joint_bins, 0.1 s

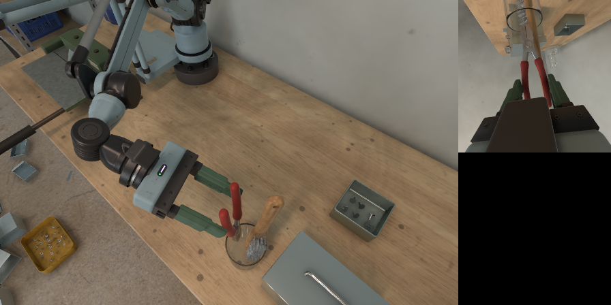R joints 56 53 100 66 77 96, 494 -384 230, 86 31 -40, -34 94 0, 54. Camera 601 -478 596, -39 40 -83, 75 66 -3

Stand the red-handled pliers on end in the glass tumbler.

128 130 133 130 129 129 105
